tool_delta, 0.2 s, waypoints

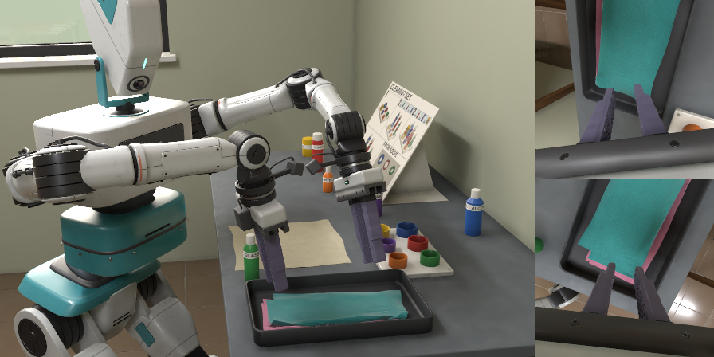R 4 562 1094, 17 98 7, 37 0 -93, 30. L 195 557 1174, 18 91 -38, -33 42 85, 31. Base. Camera 654, -1 32 95, 100 2 0

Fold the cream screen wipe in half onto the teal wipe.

R508478499503501483502 L496547477493492484502 B500500500
